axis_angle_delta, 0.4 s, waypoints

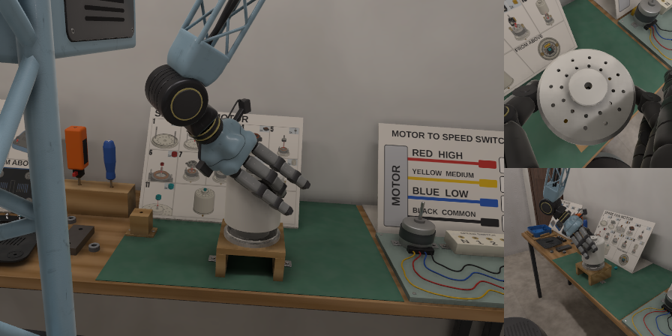R 561 -232 974, 55 -47 -69, -64 -77 2, 113, tips 0 -71 176, 30 107 171, 0 65 177, -30 102 174. Base. Camera -286 -278 1285, 95 6 -32, 9 -99 6

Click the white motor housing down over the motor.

position: 0.0 0.0 -0.4; gripper: 9.8; thumb: 0.0 3.5 0.0; index: 0.0 0.0 0.0; middle: 0.0 -5.3 -0.8; ring: 0.0 0.6 -0.4
